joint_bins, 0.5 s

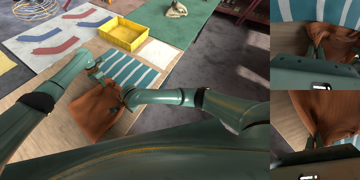R joints 41 20 -78 111 60 -104 -13, 345 -4 824, 23 17 -96, 77 58 28, 7. L joints 56 12 -53 53 96 -111 -168, 515 116 823, -23 -18 -96, -78 -56 29, 8. Torso joints 370. Base. Camera 119 -13 1390, 48 -10 -87, -20 -98 0

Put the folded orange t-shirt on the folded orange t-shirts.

142 115 128 136 168 70 166 12 121 150 131 183 129 127 151 13 128 128 128 128
